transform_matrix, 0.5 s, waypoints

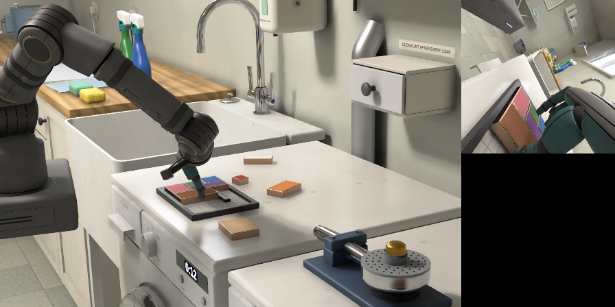R 417 -93 891, 27 31 -91, -16 95 28, 38, tips 12 4 105, 12 74 106, 6 36 62. Base. Camera 127 -1579 1373, 23 93 -27, 97 -25 -4
matrix: -0.951 -0.156 0.268 0.417 -0.068 0.948 0.310 -0.093 -0.302 0.277 -0.912 0.891; gripper: 0.038; thumb: 0.012 0.004 0.105; index: 0.012 0.074 0.106; middle: 0.006 0.036 0.062
base: 0.000 0.000 0.000

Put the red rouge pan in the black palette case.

matrix: -0.833 0.419 0.361 0.470 0.447 0.894 -0.006 -0.053 -0.325 0.157 -0.933 0.907; gripper: 0.039; thumb: 0.013 0.003 0.104
